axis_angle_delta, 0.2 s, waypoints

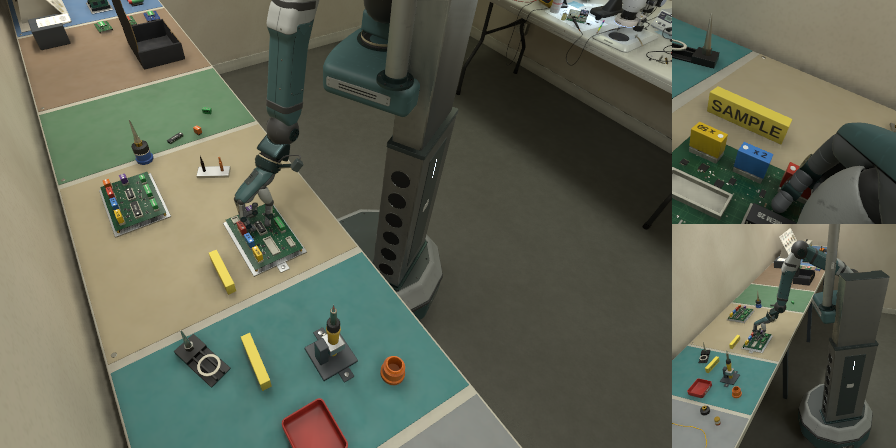R 97 547 33, -30 20 -93, 54 84 0, 12, tips 16 27 124, 16 64 125, 7 44 71. Base. Camera -425 1075 849, 33 -57 -75, -86 -51 1

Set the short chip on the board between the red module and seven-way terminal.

position: 0.0 0.0 0.8; rotation: -0.09 -0.62 0.78 0.7; gripper: 1.4; thumb: 0.0 0.1 0.0; index: 0.0 0.4 0.0; middle: 0.0 0.0 0.1
base: 0.0 0.0 0.0
